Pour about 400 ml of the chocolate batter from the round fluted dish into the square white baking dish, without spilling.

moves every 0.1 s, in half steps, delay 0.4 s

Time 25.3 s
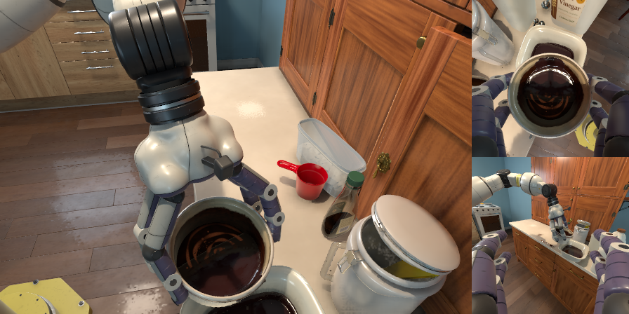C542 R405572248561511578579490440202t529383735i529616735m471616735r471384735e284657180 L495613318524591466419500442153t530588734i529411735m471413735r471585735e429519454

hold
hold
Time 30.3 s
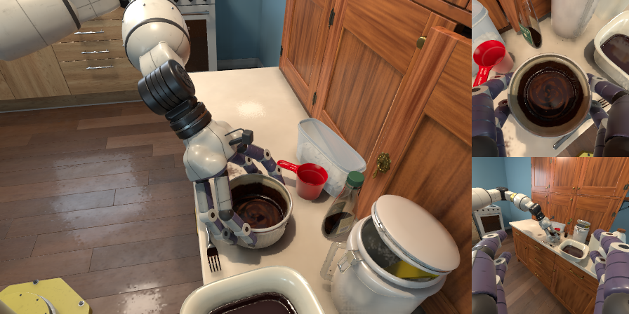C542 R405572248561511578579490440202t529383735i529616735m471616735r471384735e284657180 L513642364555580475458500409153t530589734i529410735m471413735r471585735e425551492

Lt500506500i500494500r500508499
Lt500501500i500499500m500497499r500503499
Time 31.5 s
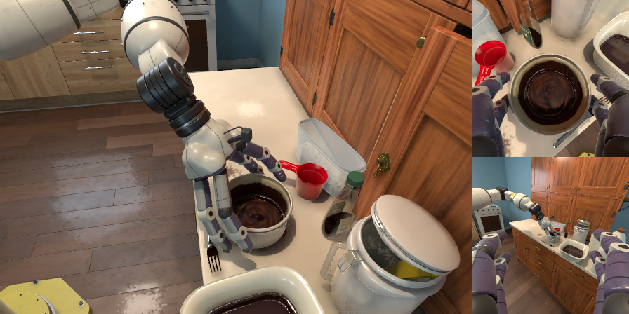C542 R405572248561511578579490440202t529383735i529616735m471616735r471384735e284657180 L512641364555580475458500409193t530609734i529391735m471391734r471609734e424551494

L455426521e474482528
L455418521
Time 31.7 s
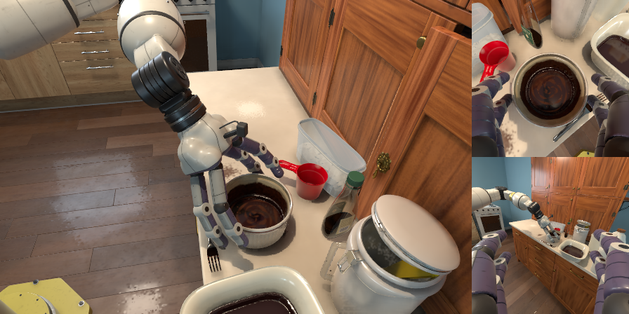C542 R405572248561511578579490440202t529383735i529616735m471616735r471384735e283657180 L509637365555579474458500409194t530610734i529390735m471391734r471609734e422550495

L459418518
L461418516
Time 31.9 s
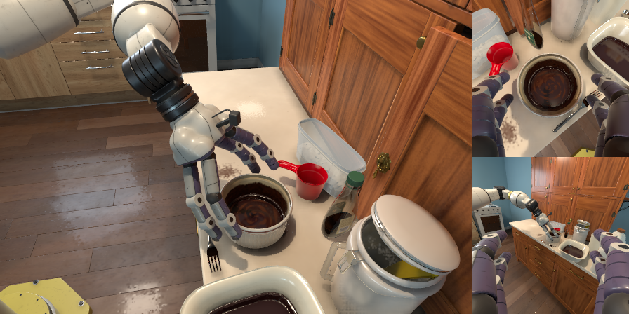C542 R405572248561511578579490440202t529383735i529616735m471616735r471384735e283657180 L506631367555579474458500409194t530610734i529390735m471391734r471609734e420549499

L467424516e483480511
L471434512e484476507
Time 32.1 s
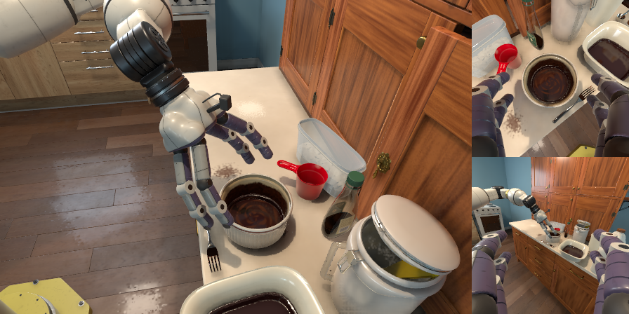C542 R405572248561511578579490440202t529383735i529616735m471616735r471384735e283658180 L501624369555579474458500409194t530610734i529390735m471391734r471609734e417548502

L481446509
L488466505
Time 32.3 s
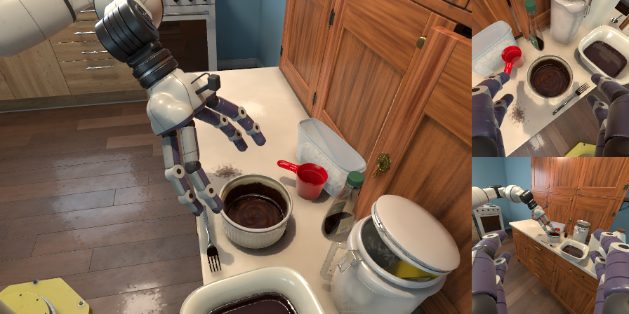C542 R405572248561511578579490440202t529383735i529616735m471616735r471384735e283657180 L496615371556579474458500409194t530610734i529390735m471391734r471609734e414547506

L496480502
L498492500
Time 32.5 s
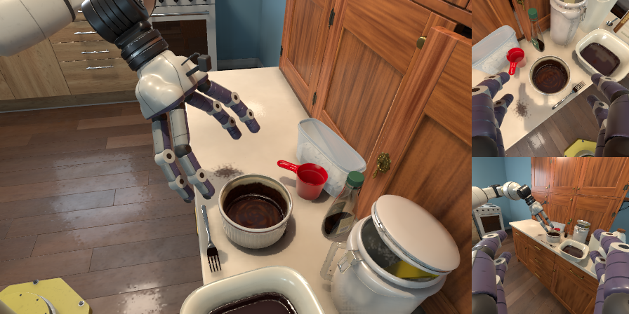C542 R405572248561511578579490440202t529383735i529616735m471616735r471384735e283658180 L492607373555579474458500409194t530610734i529390735m471391734r471609734e412546508

hold
hold
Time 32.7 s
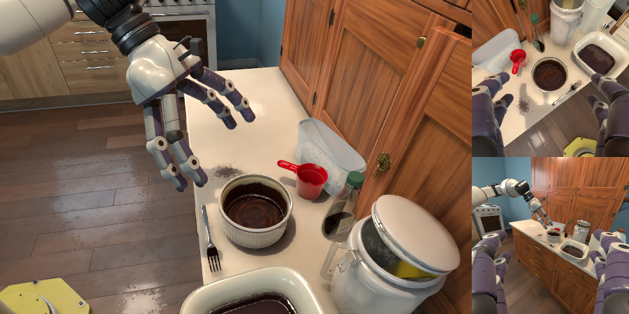C542 R405572248561511578579490440202t529383735i529616735m471616735r471384735e284658180 L490601374555579474458500409194t530610734i529390735m471391734r471609734e410544509

hold
hold
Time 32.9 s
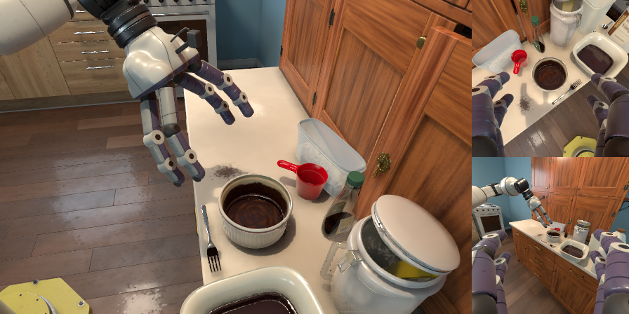C542 R405572248561511578579490440202t529383735i529616735m471616735r471384735e284658180 L489598374555579474458500409194t530610734i529390735m471391734r471609734e410543509

hold
L502502500
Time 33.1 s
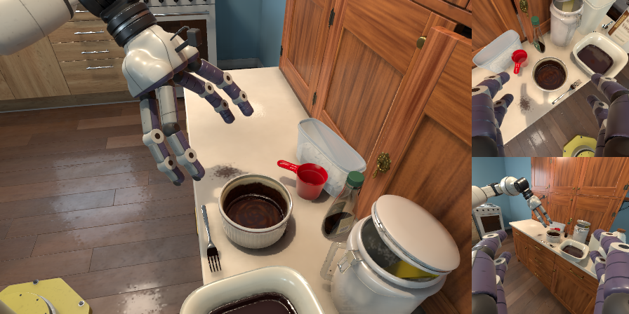C542 R405572248561511578579490440202t529383735i529616735m471616735r471384735e284658180 L489598374555580475458500409194t530610734i529390735m471391734r471609734e410543508

hold
hold
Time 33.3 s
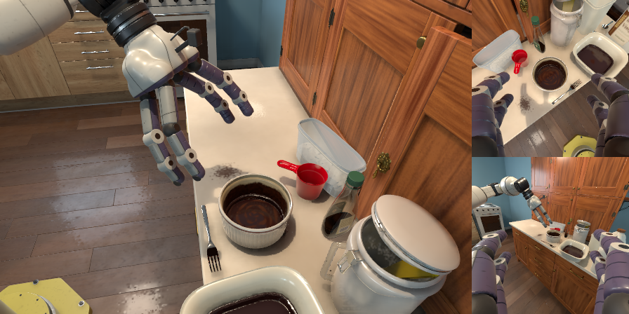C542 R405572248561511578579490440202t529383735i529616735m471616735r471384735e284657180 L489598374555580475458500409194t530610734i529390735m471391734r471609734e410543508

hold
hold
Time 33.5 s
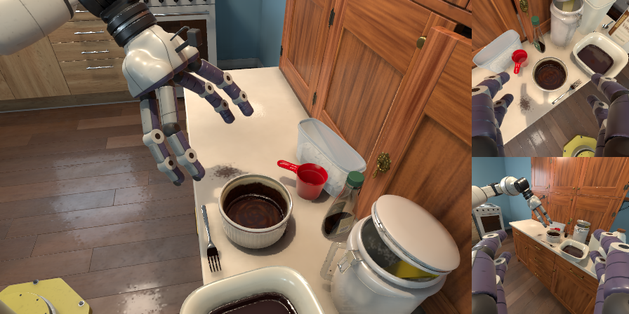C542 R405572248561511578579490440202t529383735i529616735m471616735r471384735e284657180 L489598374555580475458500409194t530610734i529390735m471391734r471609734e410543508

hold
hold
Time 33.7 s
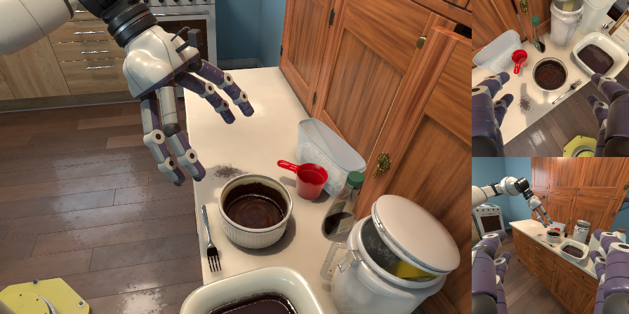C542 R405572248561511578579490440202t529383735i529616735m471616735r471384735e284657180 L489598374555580475458500409194t530610734i529390735m471391734r471609734e410543508

hold
hold
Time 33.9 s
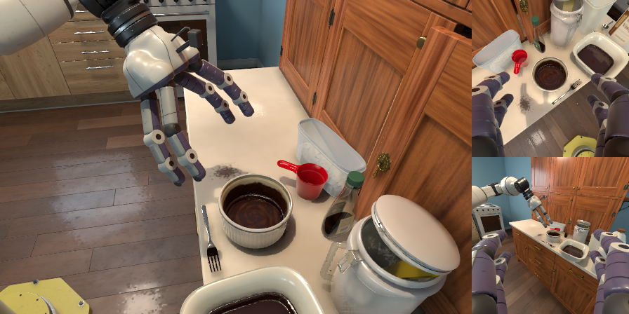C542 R405572248561511578579490440202t529383735i529616735m471616735r471384735e284657180 L489598374555580475458500409194t530610734i529390735m471391734r471609734e410543508

hold
hold
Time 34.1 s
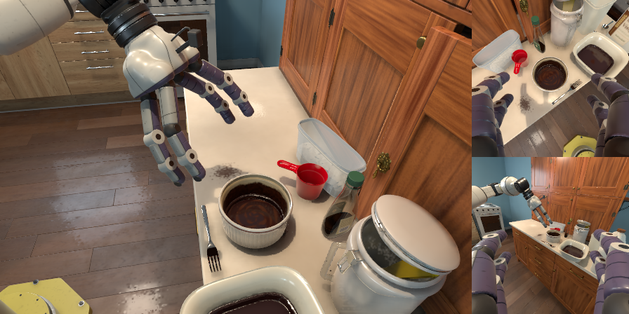C542 R405572248561511578579490440202t529383735i529616735m471616735r471384735e284657180 L489598374555580475458500409194t530610734i529390735m471391734r471609734e410543508

hold
hold
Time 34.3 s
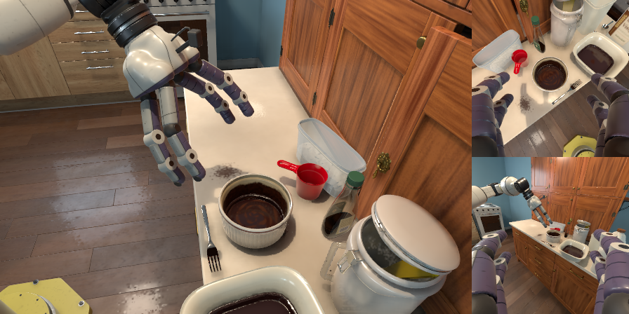C542 R405572248561511578579490440202t529383735i529616735m471616735r471384735e284657180 L489598374555580475458500409194t530610734i529390735m471391734r471609734e410543508

hold
hold
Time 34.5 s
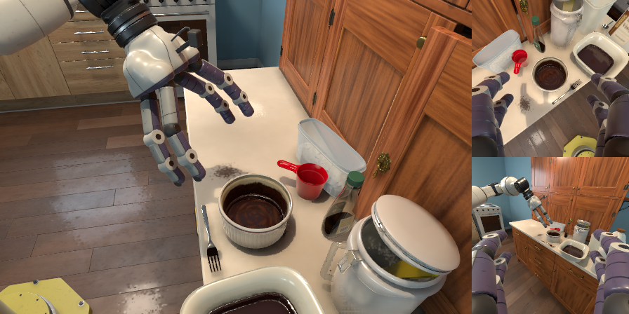C542 R405572248561511578579490440202t529383735i529616735m471616735r471384735e284657180 L489598374555580475458500409194t530610734i529390735m471391734r471609734e410543508

hold
hold
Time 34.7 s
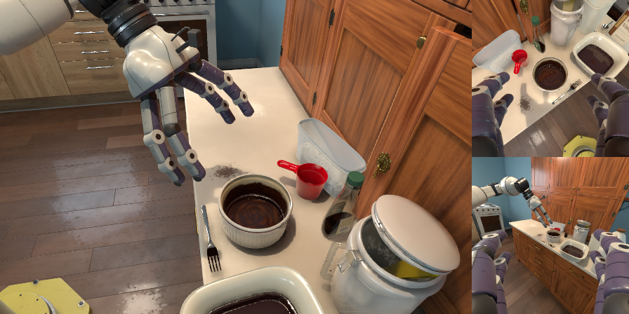C542 R405572248561511578579490440202t529383735i529616735m471616735r471384735e284657180 L489598374555580475458500409194t530610734i529390735m471391734r471609734e410543508

hold
hold
